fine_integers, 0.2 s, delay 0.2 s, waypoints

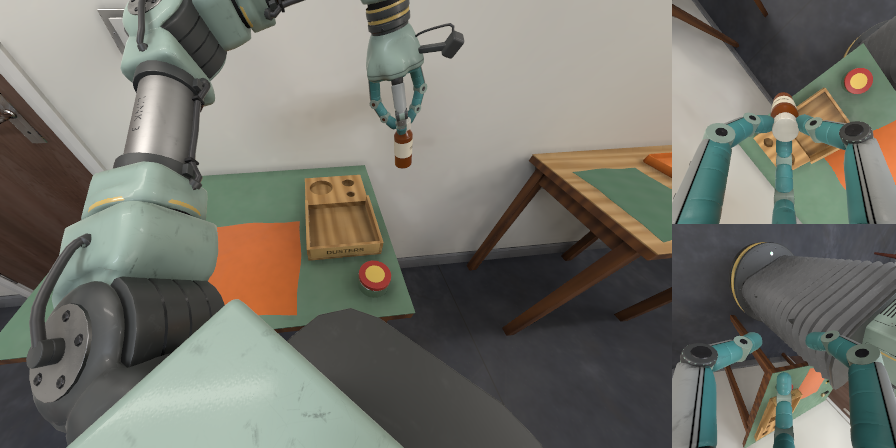R 316 -291 209, -44 36 -82, -42 72 55, 54, tips 0 -35 146, 30 17 147, -30 17 147. L 525 225 316, 21 -21 -95, -82 -57 -5, 19, tips 0 22 145, 17 -10 145, -10 -5 145. Base. Head 37 47. Camera 89 48 519, 54 41 -73, 60 -80 0
31578,-29091,20908,7925,-25975,-7127,5368,0,-3505,14638,3036,1717,14666,-2994,1732,14650,52453,22526,31631,26714,-14070,4372,1922,0,2205,14460,1701,-988,14527,-969,-542,14541,0,0,0,6490,8213

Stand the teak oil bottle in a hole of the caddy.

34545,-41275,21408,5516,-30636,-616,5357,0,-3566,14634,2889,1682,14618,-3031,1666,14653,58003,31757,24631,29183,-9208,2446,495,0,1042,14003,90,198,13531,451,167,13707,15,-9,-4,6401,8206
